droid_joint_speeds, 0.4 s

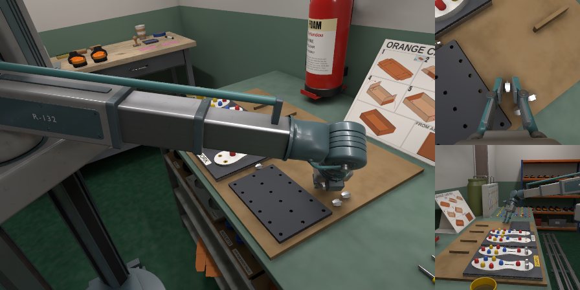R joints -20 79 130 130 33 -81 81, 671 356 42, -19 51 -84, 93 38 2, 18. Torso joints 706. Base. Camera 740 -208 525, -46 70 -54, 87 47 -12

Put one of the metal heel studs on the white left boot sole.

[-0.03, -0.01, 0.005, 0.005, -0.11, -0.01, 0.02, 1.00, 0.000, 0.000, 0.000, 0.000]
